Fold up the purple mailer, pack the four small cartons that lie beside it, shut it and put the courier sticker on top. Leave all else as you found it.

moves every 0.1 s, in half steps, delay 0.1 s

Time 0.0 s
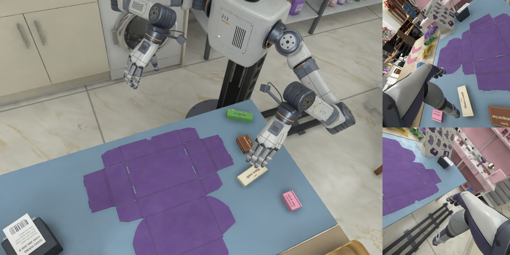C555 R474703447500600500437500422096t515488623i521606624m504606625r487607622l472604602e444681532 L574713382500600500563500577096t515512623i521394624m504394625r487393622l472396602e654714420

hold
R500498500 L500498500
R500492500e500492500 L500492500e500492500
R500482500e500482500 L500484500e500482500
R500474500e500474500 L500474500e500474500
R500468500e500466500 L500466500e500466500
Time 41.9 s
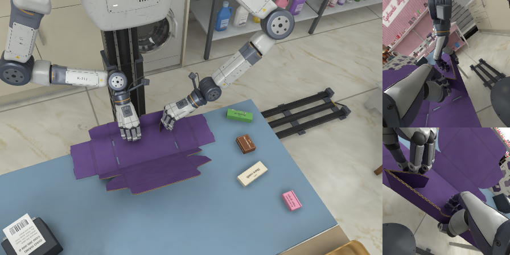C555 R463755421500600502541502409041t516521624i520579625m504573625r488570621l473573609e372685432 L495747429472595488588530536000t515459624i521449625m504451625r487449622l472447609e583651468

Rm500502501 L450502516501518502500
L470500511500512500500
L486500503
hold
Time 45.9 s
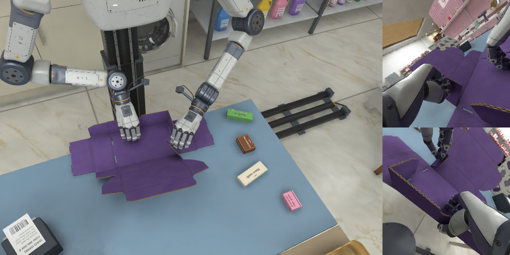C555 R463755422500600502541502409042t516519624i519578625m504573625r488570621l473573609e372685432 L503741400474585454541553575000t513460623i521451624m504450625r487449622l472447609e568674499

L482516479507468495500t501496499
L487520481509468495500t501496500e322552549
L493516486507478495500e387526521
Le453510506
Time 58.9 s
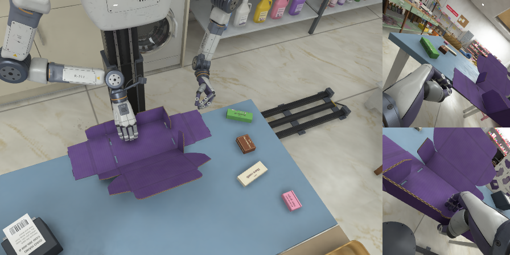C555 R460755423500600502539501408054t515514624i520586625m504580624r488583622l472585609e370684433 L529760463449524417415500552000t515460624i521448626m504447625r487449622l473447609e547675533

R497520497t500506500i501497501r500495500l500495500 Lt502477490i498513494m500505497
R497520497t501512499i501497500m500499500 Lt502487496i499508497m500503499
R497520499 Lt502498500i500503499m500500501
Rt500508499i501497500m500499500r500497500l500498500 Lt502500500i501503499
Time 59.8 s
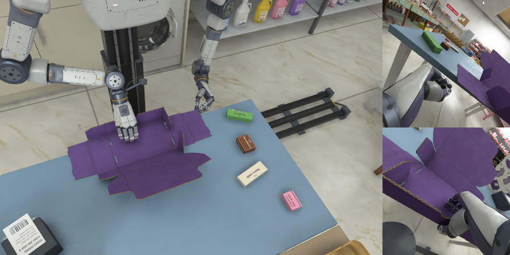C555 R460755422500600502539502408048t515517624i520581624m504577624r488576622l472578609e370684432 L529765463449526418415500553000t514458624i521448626m504449625r487449622l473447609e544678530

Rt500502500i501500501 L485500465
L484500461
Rt500502500 L485498465500498500500
Rt500501500m500502501 L489488476
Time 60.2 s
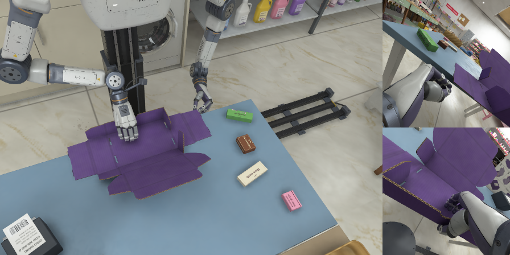C555 R460755422500600502539502408049t515516625i520581625m504577624r488576622l472578609e370684432 L526765457449526418415500553000t514458623i521449626m504449625r487449622l473447609e544679529

Ri501501501 L493470487500504494500
L498446494498514475500e545462526
L500430494495524462500i500502499e557452524
L499432490490532455500t500501500i500499500m500498500r500498500l500498500e557454516
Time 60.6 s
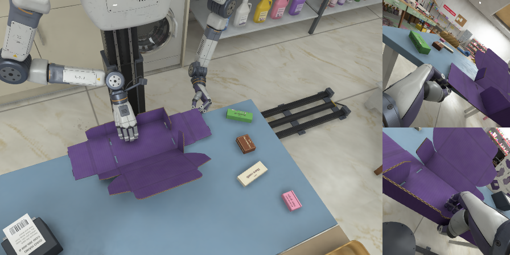C555 R460755422500600502539502408049t515515625i520581625m504577625r488576622l472578609e370684432 L524759454449529419417506555000t514458623i521449626m504449625r487449622l473447609e547676532

L496446489486536456500t500505500i500494500m500495500r500494500l500495500
L493454486483538457500t500507500i500493500m500494500r500493500
L490456484483538457500t501508501i500489501m500493501r500493500l500494500
L490460483481538460500i500492500m500495500l500494500
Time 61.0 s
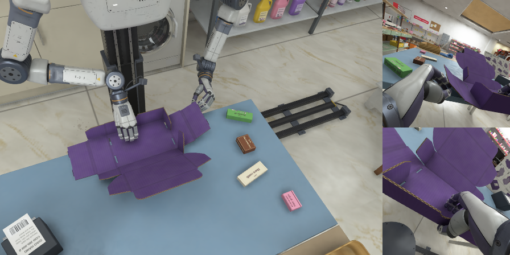C555 R460755422500600502539502408049t515515625i520581625m504577625r488576622l472578609e370684432 L523748453442539428435531569000t514461623i521446625m504445625r487445622l473444609e557667533

L491464480480538461500t501505501i500492500m500495500r500495500l500493500
L491470476478540463500t500503500i500494499
L491474474477540466500t500504500i500493499m500495500r500495500l500495500
L489474470477542466500i500494500m500497500
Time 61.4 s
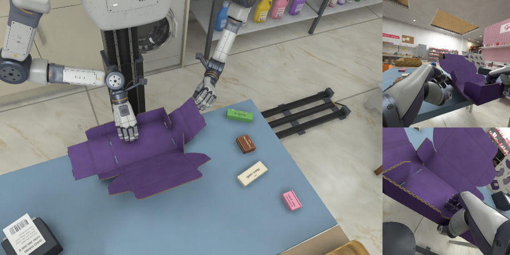C555 R460755422500600502539502408049t515515625i520581625m504577625r488576622l472578609e370684432 L521740450437549440472558576017t515469624i521436625m504438625r487438622l473435609e565663530

L489476470477540466500t500504500i499493500m500496500r500495500l500496500
L490476465475542466500m500497500r500497500
L487478464476542468500t500505500i500494500m500496500r500496500l500496500
L484480455474542469500i500495501
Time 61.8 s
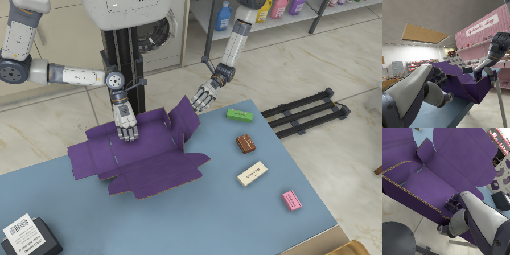C555 R460755422500600502539502408049t515515625i520581625m504577625r488576622l472578609e370684432 L518735445434556450510573568026t515473624i520430624m504433625r487432622l472431609e572661523

L479482448475542471500t500504500i501494501m500496500r500496500l500496500
L475482443475542471500t500503500
L470486441476538475500t500504500i501494500m500495500r500496500l500495500
L461494438483526481500
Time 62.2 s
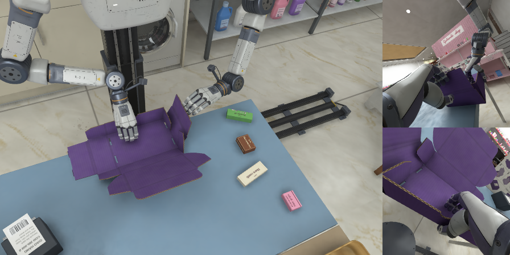C555 R460755422500600502539502408049t515515625i520581625m504577625r488576622l472578609e370684432 L514732435433562459544577546035t515477624i521425625m504429625r487428622l472426609e577660512

L453508438493514487500t500505500i500494500m500496500r500496500l500496500
L446522445504504488500i500496501l500497500
L450530454507500485500t500502500i500499501l500499500
L468528469497508480500
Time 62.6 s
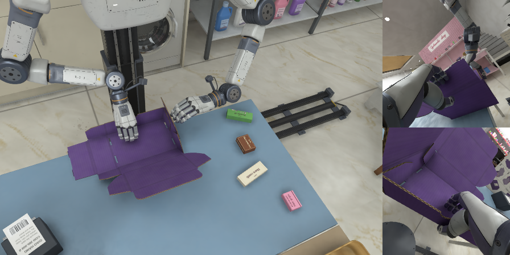C555 R460755422500600502539502408049t515515625i520581625m504577625r488576622l472578609e370684432 L505733424435567463558574534045t515482624i521419625m504424625r487424622l472421610e576665502

L482522479489516474500t500499500i499499500
L488522485490516467500t501494500i499502500m500501500r500501500
L490520489497508469500t501489499i499506500m500503500
L495514491t501485497i500509499m500504500
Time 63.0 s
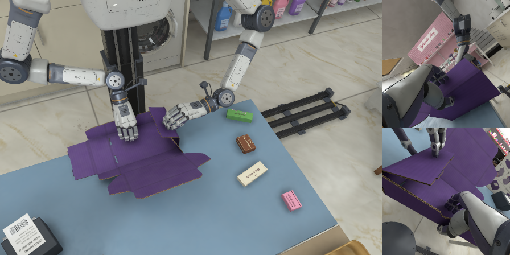C555 R460755422500600502539502408049t515515625i520581625m504577625r488576622l472578609e370684432 L500738419445576465572564526044t515481624i521419626m504424625r487423622l472421609e575666495

L499508496502500493500t500504500i500504499m500500501
L499504496t499507501i500503500
Lt499508501m500499500
Li501502500
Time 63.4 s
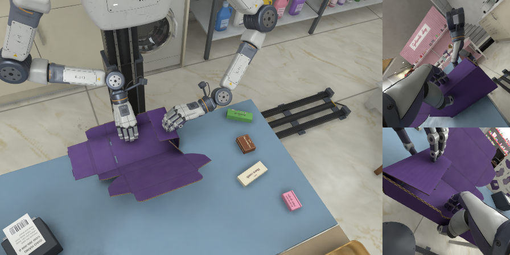C555 R460755422500600502539502408049t515515625i520581625m504577625r488576622l472578609e370684432 L500739419451580466577558525039t516478624i521424625m504425625r487424622l472421609e577665493

Lt500501500
Lt500499500
R493502505 Li500501500
R492478507e492496490
R493442509t500498500i500497500r500504500l500504500e486492490 Lt500499500
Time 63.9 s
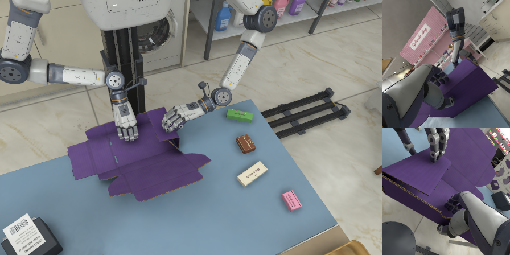C555 R460755422500600502539502408049t515515625i520581625m504578625r488576622l472578609e370684432 L500739419451580466577558525044t515483625i521425625m504424625r487424622l472421609e577665493

R495408510t500499500i500498500m500499500r500503500l500503500e483488493
R485398499506502498500i500497500e473480489 L500502500500500500500
R474402475513506493500t500503500m500498500r500498500l500498500e461468474
R456422437522514490500t500504500e439446449 L500504500
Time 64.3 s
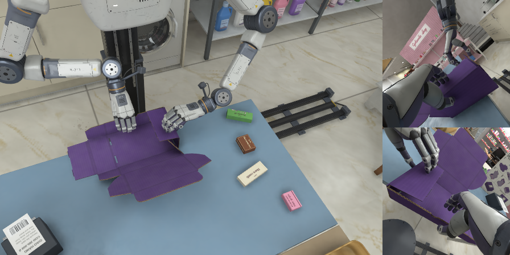C555 R458739424499600505539505408049t515515625i521580625m504578625r488579622l472581609e366681430 L500739419451580466577558525043t515482625i521424625m504424625r487424622l472421609e577665493

R440444404531520485500t500501500i500499500r500499500l500499500e421416426
R431458384534524482500t500503500i500495500m500496500r500497500l500496500e413390416
R429462379535524479500t500504500i500495500m500495500r500495500e415370418
R438464380537524478500i500495500m500495500l501496500
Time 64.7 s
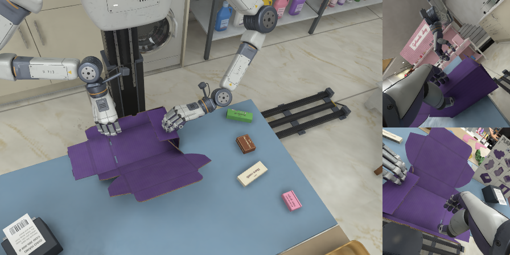C555 R449727411508598521531517406045t515518625i521578626m504577625r488577622l472579609e352666417 L500739419450580466577559525043t515482625i521424625m504424625r487424622l472421609e576665493

R451470375535526479500t500505499m500499499l501497500
R476480368534524482500t500501500i500498500m500499500l500499500
R500492364532522482500t500505499i500497499m500498500l500499500
R519500362530520483500t500499500i500498500m500500501
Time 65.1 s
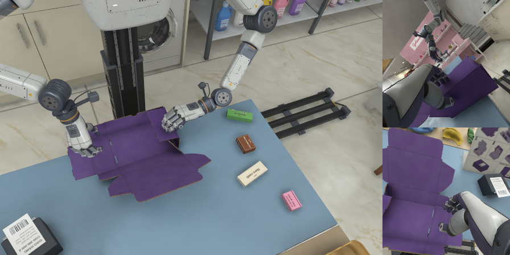C555 R439720387527588540518536409035t515523624i521573626m504572625r488572622l473574609e343645405 L500739419450580466577559525043t515482625i521424625m504424625r487424622l472421609e576665493

R528506365526520484500t500499500m499500500
R532508370524518485500
R535510371524518485500
R539518395523516488500
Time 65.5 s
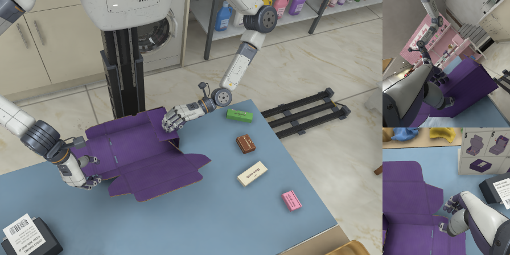C555 R444719356544572553511554417033t515523624i521571625m504571625r488572622l473574609e352652396 L500739419450580466577558525043t515482625i521424625m504424625r487424622l472421609e576665493

R547532430517512490500m501500500
R546538479509508495500
R538536516
R519514536496502499500
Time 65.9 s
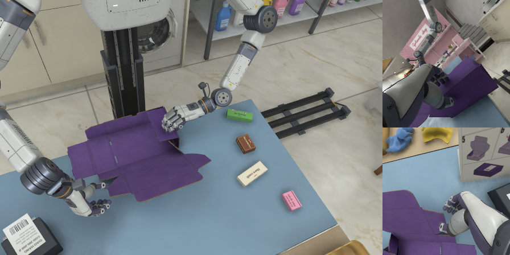C555 R454724341554561558509564424033t515523624i521571626m504571625r488572622l473574609e367661390 L500739418450580466577559525043t515482625i521424625m504424625r487424622l472421609e576665493

R500490536490500497500 Li499503501
R482468540478502491500
R475458549467502486500 Li500503500
R472456563460500482500
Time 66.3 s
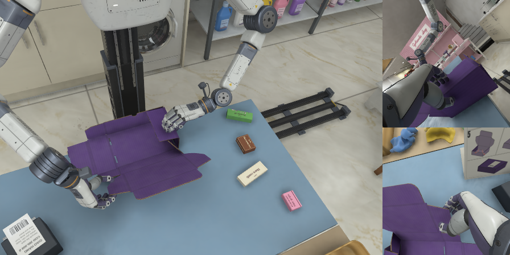C555 R455723347556564553510558419034t515523624i521571626m504571625r488572622l473574609e362660394 L500739419450580466577559525043t515482625i521424626m504424625r487424622l472421609e576665493

R472460565457500481500
R472466570457500479500
R472468571457500479500 Li500502499
R474476571461498480500e450484592
